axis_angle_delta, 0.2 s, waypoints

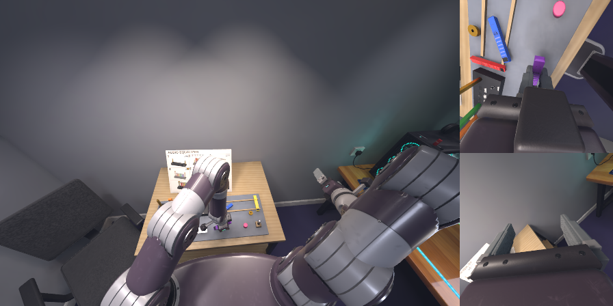R 374 -451 407, 87 -28 -41, -44 -80 -40, 94. L 349 -8 93, 17 -11 -98, -97 -18 -15, 17. Base. Camera 23 -10 933, 72 -6 -70, -9 -100 0

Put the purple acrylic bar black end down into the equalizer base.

right position: 0.0 0.0 0.0
left position: 1.1 1.4 1.0; rotation: -0.40 -0.44 0.80 13.7; gripper: 0.0
base: 0.0 0.0 0.0
